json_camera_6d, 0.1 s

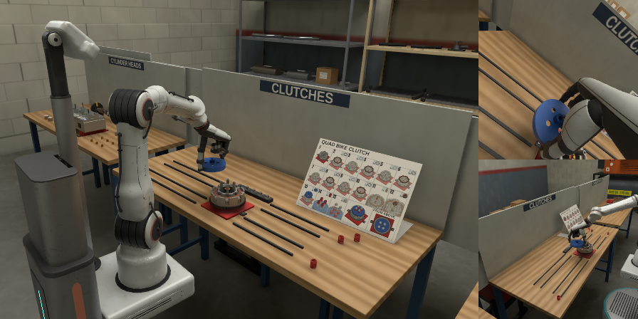R -115 11 1621, -2 93 37, 64 -27 72, 79, tips 22 -3 177, 21 131 178, 9 64 89, -14 61 79, -31 59 73. Base. Camera 755, 2 -93 -36
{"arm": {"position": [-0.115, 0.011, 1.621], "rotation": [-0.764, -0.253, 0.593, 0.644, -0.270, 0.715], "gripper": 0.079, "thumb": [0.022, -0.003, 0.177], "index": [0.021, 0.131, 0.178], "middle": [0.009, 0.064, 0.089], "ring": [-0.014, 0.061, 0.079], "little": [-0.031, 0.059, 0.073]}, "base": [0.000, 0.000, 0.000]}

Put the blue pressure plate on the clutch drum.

{"arm": {"position": [-0.081, 0.033, 1.574], "rotation": [-0.738, -0.251, 0.626, 0.674, -0.251, 0.695], "gripper": 0.064, "thumb": [0.022, 0.011, 0.179], "index": [0.022, 0.117, 0.180], "middle": [0.009, 0.064, 0.089], "ring": [-0.014, 0.061, 0.079], "little": [-0.030, 0.059, 0.073]}, "base": [0.000, 0.000, 0.000]}
